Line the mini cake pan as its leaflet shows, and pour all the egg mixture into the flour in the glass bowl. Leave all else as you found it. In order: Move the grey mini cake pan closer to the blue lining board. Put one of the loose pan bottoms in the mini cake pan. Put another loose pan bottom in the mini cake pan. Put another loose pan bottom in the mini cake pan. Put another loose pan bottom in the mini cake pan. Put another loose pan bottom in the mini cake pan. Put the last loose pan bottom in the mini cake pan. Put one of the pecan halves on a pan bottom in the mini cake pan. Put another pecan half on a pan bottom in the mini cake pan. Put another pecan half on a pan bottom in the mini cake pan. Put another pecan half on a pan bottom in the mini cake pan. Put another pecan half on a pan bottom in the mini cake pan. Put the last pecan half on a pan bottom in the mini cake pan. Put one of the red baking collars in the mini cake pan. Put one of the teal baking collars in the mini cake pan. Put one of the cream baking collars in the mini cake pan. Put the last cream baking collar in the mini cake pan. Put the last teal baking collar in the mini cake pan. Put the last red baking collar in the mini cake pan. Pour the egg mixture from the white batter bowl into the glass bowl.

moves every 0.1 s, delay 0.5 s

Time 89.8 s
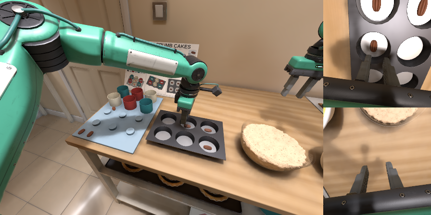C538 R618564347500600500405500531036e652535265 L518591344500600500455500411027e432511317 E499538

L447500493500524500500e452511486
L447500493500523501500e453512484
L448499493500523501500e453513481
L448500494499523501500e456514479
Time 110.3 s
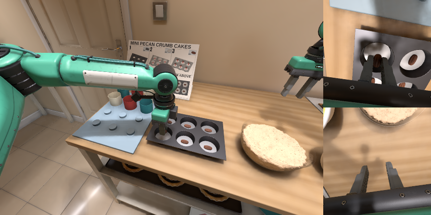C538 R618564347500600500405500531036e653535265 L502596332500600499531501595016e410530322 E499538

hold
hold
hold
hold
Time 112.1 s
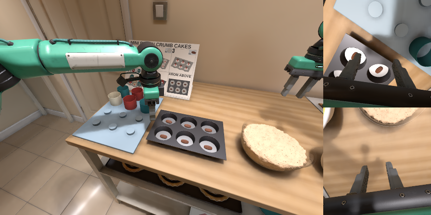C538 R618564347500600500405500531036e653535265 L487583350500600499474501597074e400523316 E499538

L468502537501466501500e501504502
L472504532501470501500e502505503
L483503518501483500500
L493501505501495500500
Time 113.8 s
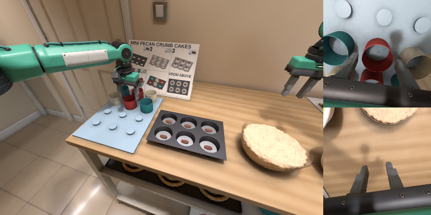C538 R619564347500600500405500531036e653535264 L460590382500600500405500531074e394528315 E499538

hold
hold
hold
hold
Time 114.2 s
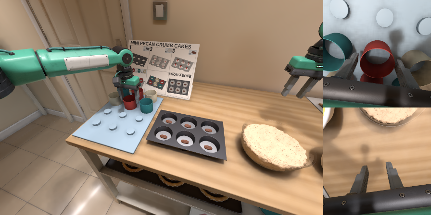C538 R619564347500600500405500531036e653535264 L460593382500600500405500531074e394529316 E499538

hold
L499479499e504490498
L501461498e506482496
L513460492e511482498
L526470486e516486501
L538484481e521489504
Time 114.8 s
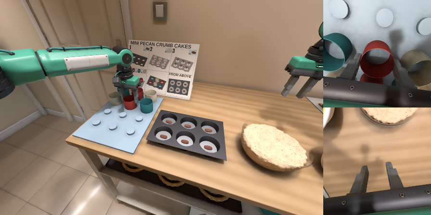C538 R619564347500600500405500531036e653535264 L460593382500600500405500531062e394529316 E499538

L546495478e525493507
L549499476e527494508
L549499475e529495508
L549499475e531495507
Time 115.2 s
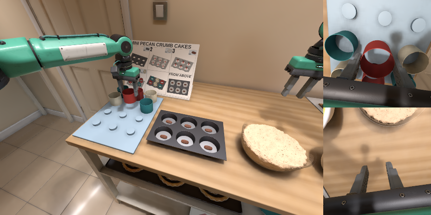C538 R619564347500600500405500531036e653535264 L466578379500600500405500531062e398521314 E499538

L549499475e534495506
L549499475e535496505
L549499475e537497505
L548499476e539497504
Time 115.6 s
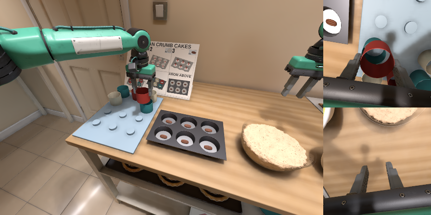C538 R619564347500600500405500531036e653535264 L485577370500600500405500531062e409518317 E499538

L548499476e540498502
L549499476e542500501
L549499475e543500499
L549500475e544501497
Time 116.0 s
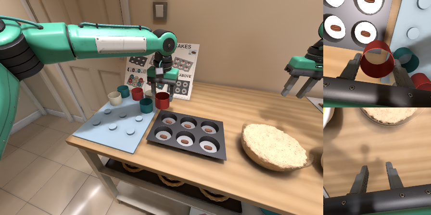C538 R618564347500600500405500531036e653535264 L507577359500600500405500531062e424515319 E499538

L547502476e544503496
L537513481
L525524487
L512518493
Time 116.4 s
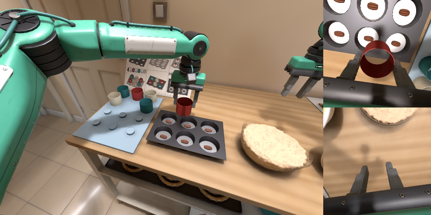C538 R618564347500600500405500531036e653535265 L529577349500600499405500531062e442514319 E499538

L503505497
L499499499
hold
L499500499
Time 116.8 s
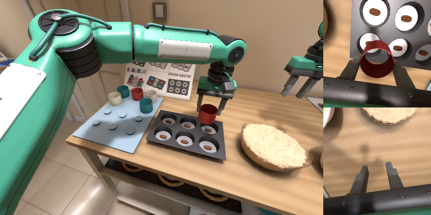C538 R618564347500600500405500531036e652535265 L548583339500600499405500531062e457517318 E499538

L499507499
L498515500
L498519500
L499518499e503507502
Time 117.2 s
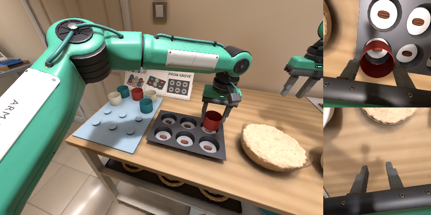C538 R618564347500600500405500531036e652535265 L549584339500600499405500531062e458518318 E499538

L499513498e504504501
L499506498501500500508e503504501
hold
hold
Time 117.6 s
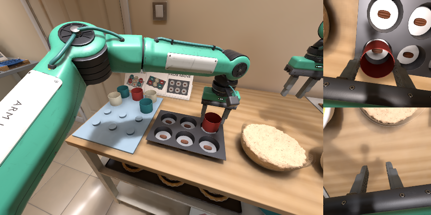C538 R618564347500600500405500531036e652535265 L549589339500600499405500531062e458521320 E499538

hold
hold
hold
L499481500
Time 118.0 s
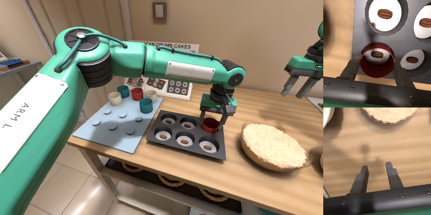C538 R618564347500600500405500531036e652535265 L549594339500600500405500531070e459521320 E499538

L496465501
L481470508e484488498
L464484516500500500504e471493503
L455493522e464498505
L454498523e463502505
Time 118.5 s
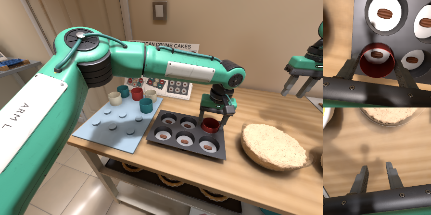C538 R618564347500600500405500531036e652535264 L549591339500600500405500531070e458520319 E499538

L454500522e464504504
L454499522e465504502
L454499523e466504501
L454499523e467505500
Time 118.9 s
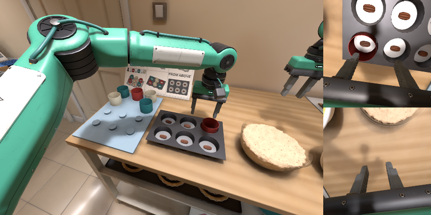C538 R618564347500600500405500531036e652535265 L536583346500600500405500531074e446516320 E499538

L454499522500500500500e468506499
L454499522e470506498
L454499523e472506497
L455500522e474507497
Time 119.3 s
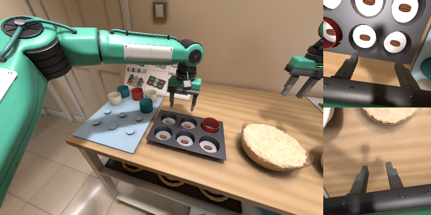C538 R618564347500600500405500531036e653535265 L516583356500600500405500531074e430517321 E499538

L458502520e477509498
L464504517e482508498
L478503510
hold
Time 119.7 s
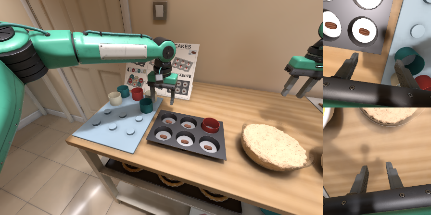C538 R618564347500600500405500531036e653535264 L496582367500600500405500531074e415519319 E499538

hold
hold
L499507499
L499515499
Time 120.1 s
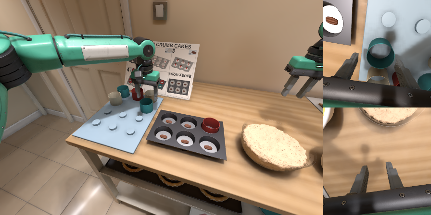C538 R619564347500600500405500531036e653535264 L482584375500600500405500531074e407522318 E499538

L499518499
L499517499
L499511499
L499505499
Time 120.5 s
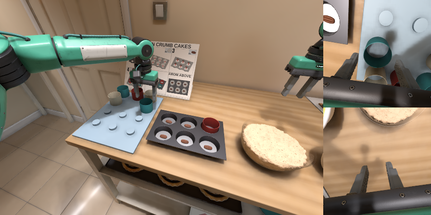C538 R619564347500600500405500531036e653535265 L482585375500600500405500531074e407522318 E499538

hold
L499500499
L499499499500500500486
hold
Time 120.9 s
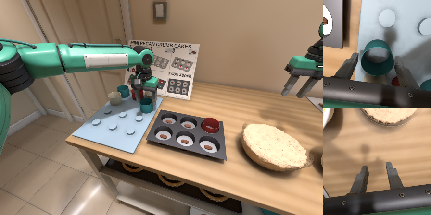C538 R618564347500600500405500531036e653535264 L482592375500600500405500531074e406526319 E499538

hold
hold
hold
hold
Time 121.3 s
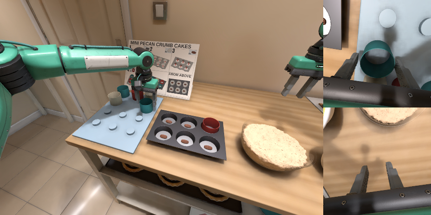C538 R618564347500600500405500531036e653535264 L482593375500600500405500531068e406526320 E499538

L507485492e505491498
L515473484e509484497
L525474475e513485498
L533485468e518488500
L537492466e521490501
L537496465e523492502
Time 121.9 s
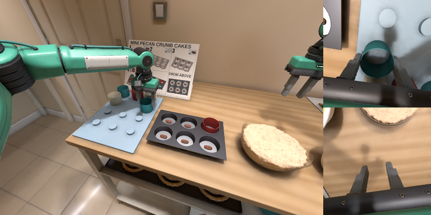C538 R619564347500600500405500531036e653535264 L482592374500600500405500531063e407524319 E499538

L537499464e524493502
L537499464e526493502
L537499464e528494501
L538499464e530494500
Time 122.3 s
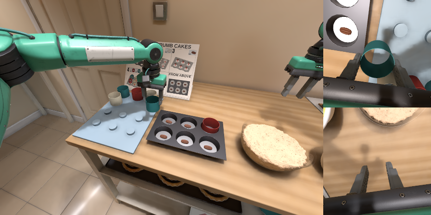C538 R619564347500600500405500531036e653535265 L494583363500600500405500531062e414518318 E499538

L538499464e532494500
L537499464e533495499
L537500465e534496498
L537500466e535497497
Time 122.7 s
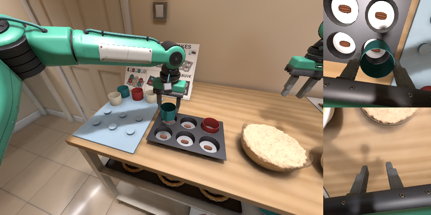C538 R618564347500600500405500531036e653535265 L511583348500600500405500531062e425514318 E499538

L534501467e534498496
L529504471e530500496
L517503483
L505500494
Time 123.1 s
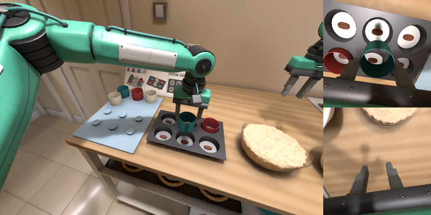C538 R618564347500600500405500531036e653535265 L528583332500600500405500531062e439511318 E499538

hold
hold
L499507499
L499515499
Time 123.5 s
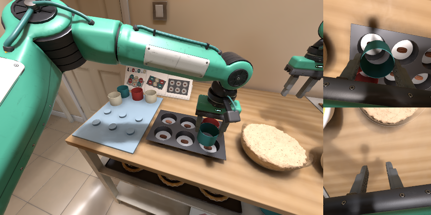C538 R618564347500600500405500531036e652535265 L542584319500600500405500531062e451510316 E499538

L498519499
L499519499
L499513499
L499506499500500500508
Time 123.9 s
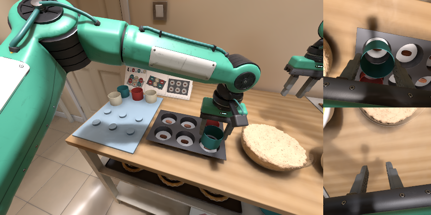C538 R618564347500600500405500531036e652535265 L543585319500600500405500531062e451511316 E499538

L499502499
hold
hold
hold
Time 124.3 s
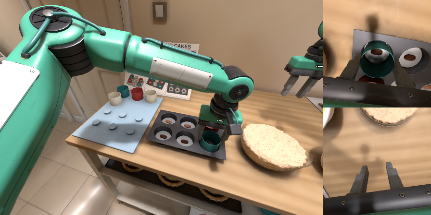C538 R618564347500600500405500531036e652535265 L543593318500600500405500531062e452514318 E499538

hold
L498479500e498490495
L496462504
L485469518500503500500
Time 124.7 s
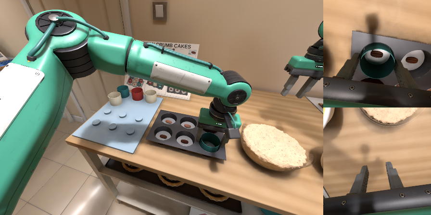C538 R618564347500600500405500531036e652535265 L543594318500600500405500531070e452515318 E499538

L473485534500506500504
L467495542500507500500e471509508
L466498544500507500500e473510507
L466500542500507500500e475512507
L466500542500507500500e477513506
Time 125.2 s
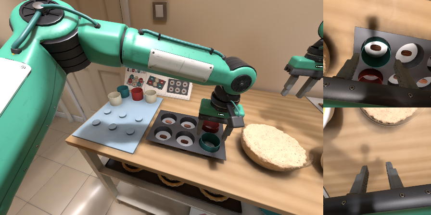C538 R618564347500600500405500531036e652535265 L540584323500600500405500533070e448511317 E499538

L466499543500508500500e480513505
L466499544500507500500e482513505
L467499543501507500500e485513505
L467499543501507500500e488514505
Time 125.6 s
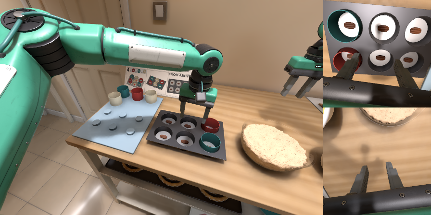C538 R618564347500600500405500531036e653535265 L526583342500600500410500543074e435515320 E499538

L467499543501507500500e491513504
L466499543500507500500e494512504
L466499543500507500500e498513505
L467500542501507500500e500514505
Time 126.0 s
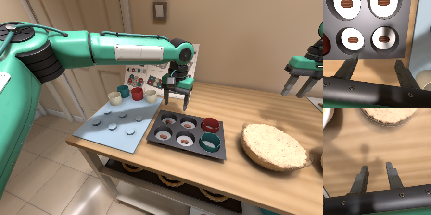C538 R618564347500600500405500531036e653535264 L511583361500600499415501553074e426520322 E499538

L469502540501507500500e505514506
L473504534501506501500
L484503519
L495500505501501500500
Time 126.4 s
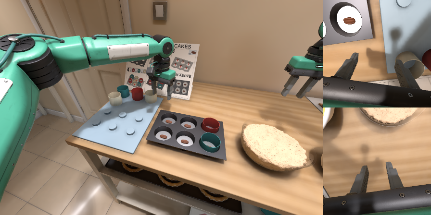C538 R618564347500600500405500531036e653535264 L497582381501600499421501562074e422526323 E499538

hold
hold
hold
hold
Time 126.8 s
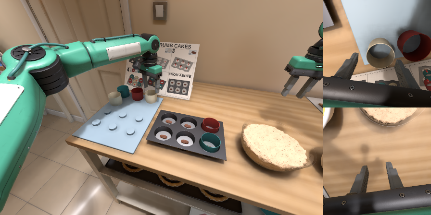C538 R618564347500600500405500531036e653535264 L486584395500600499427500568074e424530325 E499538

L499507499
L499515499
L499518499
L499516499
L499511499
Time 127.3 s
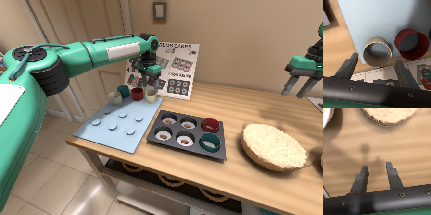C538 R618564347500600500405500531036e653535264 L486584395500600500427500568074e423530325 E499538

L499506499
hold
hold
L499498499500500500486
